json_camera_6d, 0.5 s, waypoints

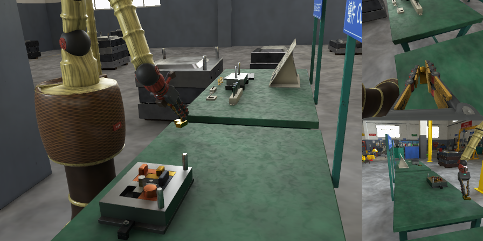R 2 -29 1337, 43 48 76, 82 15 -55, 18. Camera 501, -5 -94 -33
{"arm": {"position": [0.002, -0.029, 1.337], "rotation": [0.379, -0.864, 0.332, 0.819, 0.146, -0.555], "gripper": 0.018}}

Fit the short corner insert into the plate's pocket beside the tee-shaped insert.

{"arm": {"position": [-0.033, -0.022, 1.203], "rotation": [0.683, -0.721, 0.117, 0.434, 0.271, -0.859], "gripper": 0.000}}
